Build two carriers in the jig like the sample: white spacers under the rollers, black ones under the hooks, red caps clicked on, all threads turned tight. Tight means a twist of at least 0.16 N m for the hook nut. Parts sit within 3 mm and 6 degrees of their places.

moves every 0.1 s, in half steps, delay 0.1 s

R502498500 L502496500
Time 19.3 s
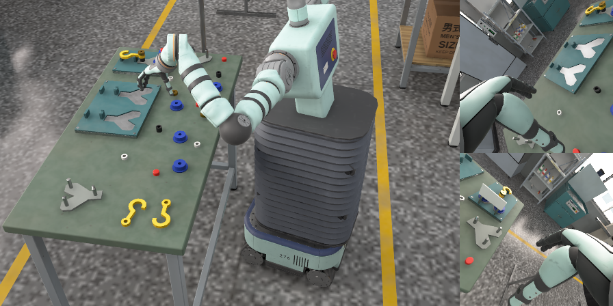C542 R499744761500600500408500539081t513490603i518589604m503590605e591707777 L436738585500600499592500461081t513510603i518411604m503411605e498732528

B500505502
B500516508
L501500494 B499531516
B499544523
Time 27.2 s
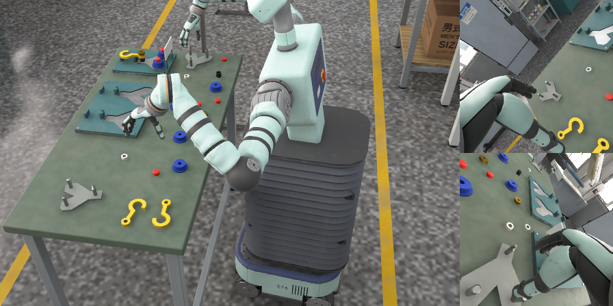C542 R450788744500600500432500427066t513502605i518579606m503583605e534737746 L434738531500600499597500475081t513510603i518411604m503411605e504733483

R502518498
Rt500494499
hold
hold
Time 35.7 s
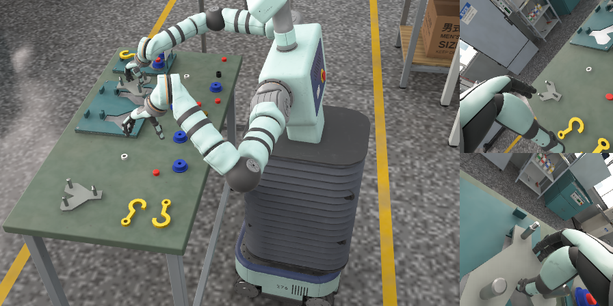C542 R397793679501600500420500561044t512509604i518567605m503562605e480738704 L434738530500600499597500475081t513510603i518411604m503411605e504732483

hold
hold
R506508503493502507500
R510520503486504512500
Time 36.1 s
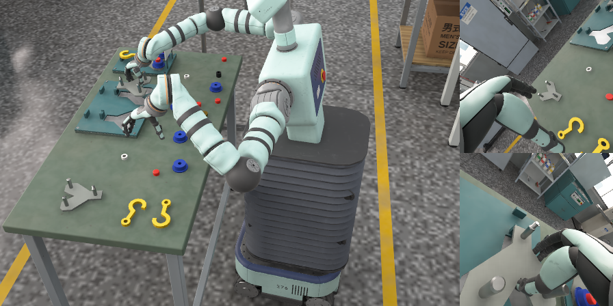C542 R397793679501600500420500561044t513509605i518567605m504562605e480738704 L434738530500600499597500475081t513510603i518411604m503411605e504732483

R508526501489504509500
R504526501
R504516501
hold
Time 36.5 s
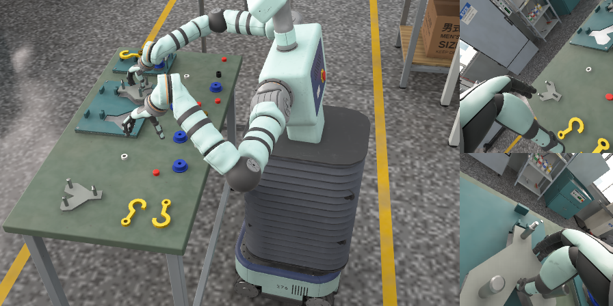C542 R398799679495600493422500562044t513508605i518567605m504562605e482742707 L434738531500600499597500475081t513510603i518411604m503411605e504732483

hold
Rt501521497
R502496502
R500502502
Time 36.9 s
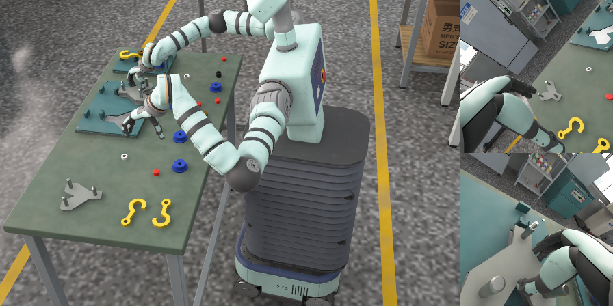C542 R398800679495600494422500562044t513508605i518567605m504562605e482743707 L434738530500600499597500475081t513510603i518411604m503411605e504733483

R500508502
R500508500
R500508500t500516498i500491499m500494499
R500504502t500505500i500497500m500498500
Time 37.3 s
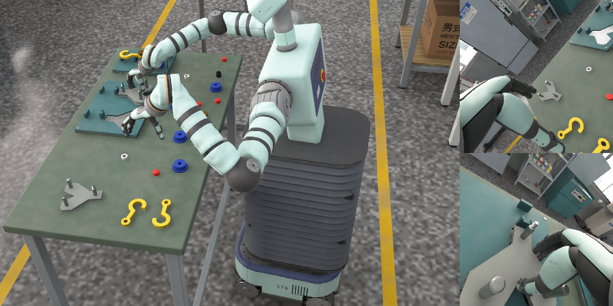C542 R397802679495600493422500562044t513508605i518567605m504562605e482744707 L434738530500600499597499475081t513510603i518411604m503411605e504733483

R499498504t500499500i500501500m500501500
R500496500t500499500i500501500
R503496496t500499500i500502500m500502500
R506496499
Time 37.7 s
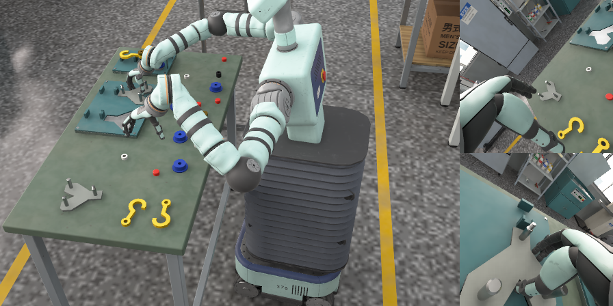C542 R397803679495600494422500562047t513506605i518568605m504563605e481745706 L434738530500600499597500475081t513510603i518411604m503411605e504732483

R508496501t500502500m500506500
R508496503m500505500
R505498505t500503500
R503498506
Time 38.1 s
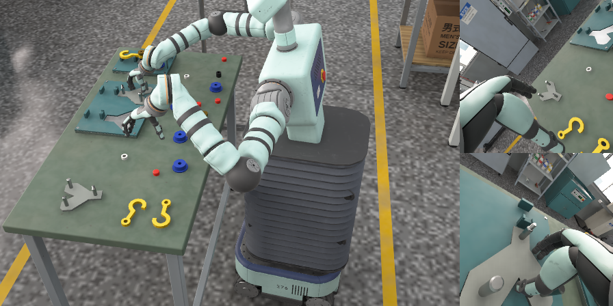C542 R398803679495600493422500562049t513507605i518569605m504568605e482745707 L434738530500600499597500475081t513510603i518411604m503411605e504732483

R499496506
R498496502
R498498498
hold
